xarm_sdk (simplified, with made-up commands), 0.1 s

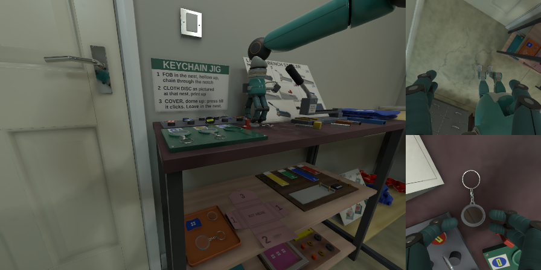R 384 -560 17, 0 0 -100, -73 69 0, 50, tips 0 -34 131, 12 33 132, -12 32 131. L 373 231 271, 0 0 -100, 0 -100 0, 126, tips 0 75 145, 12 -74 147, -12 -74 147. Base. Head -46 15. Camera 163 -67 97, 67 -69 -25, -72 -70 0
right.set_servo_cartesian([384.1, -560.0, 16.8, -179.8, 0.1, -133.3])
right.set_gripper_position(335)
right.move_thumb(0.0, -34.2, 130.9)
right.move_index(11.5, 32.8, 131.7)
right.move_middle(-11.5, 32.4, 131.4)
left.set_servo_cartesian([373.3, 231.5, 271.4, 180.0, 0.1, 0.0])
left.set_gripper_position(850)
left.move_thumb(0.0, 75.1, 145.4)
left.move_index(11.5, -74.1, 146.5)
left.move_middle(-11.5, -74.1, 146.5)
base.move(0.0, 0.0, 0.0)
head.move(-45.8, 14.6)

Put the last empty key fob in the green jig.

right.set_servo_cartesian([383.5, -559.3, 7.3, -179.8, 0.1, -133.3])
right.move_thumb(0.0, -33.7, 130.4)
right.move_index(11.5, 32.4, 131.4)
right.move_middle(-11.5, 32.1, 131.0)
left.set_servo_cartesian([373.4, 231.4, 271.4, 180.0, 0.1, 0.0])
base.move(0.0, -0.1, 0.0)
head.move(-45.6, 14.6)
